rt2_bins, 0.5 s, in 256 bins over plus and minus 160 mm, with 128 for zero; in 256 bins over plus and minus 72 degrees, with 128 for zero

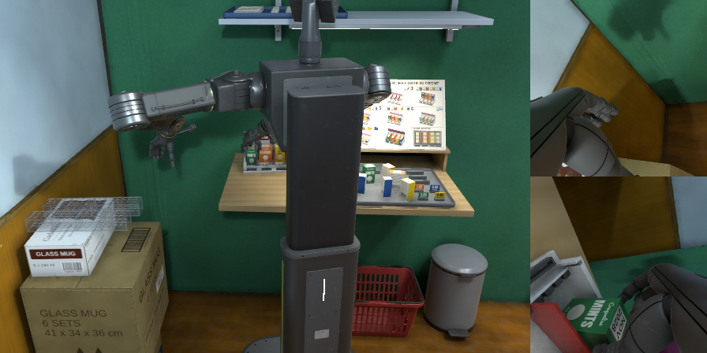R 652 71 79, 50 -8 -87, 17 99 0, 33, tips 12 8 104, 13 70 105, 5 36 62, -8 34 54, -18 33 48. L 342 430 181, 0 0 -100, -90 -43 0, 81, tips 13 10 103, 18 -89 104, 3 -90 105, -11 -90 102, -24 -88 86. Base. Camera -1270 405 802, 90 -19 -40, -20 -98 0

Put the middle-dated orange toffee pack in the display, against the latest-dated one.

0 124 128 164 128 128 128 152 128 128 128 128 128 128 128 128 128 128 127 129 128 128 128 128 128 128 128 128 128 0 128 128 128 128 128 128 128 128 128 128 128 128 128 128 128 128 128 128
